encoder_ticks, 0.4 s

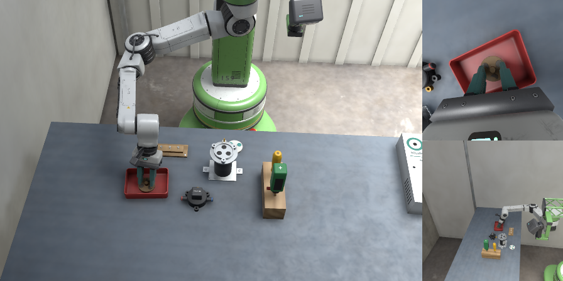R joints 77 80 -94 83 -106 64 18, 847 -298 891, 35 -6 -93, -17 -98 0, 33. Torso joints 414. Base. Camera 1807 -57 2344, -62 -1 -78, -4 100 2
2927,2954,975,2990,840,2780,2254,33,414,0,0,2048

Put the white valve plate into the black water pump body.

2930,2959,979,2994,846,2784,2249,42,414,0,0,2048
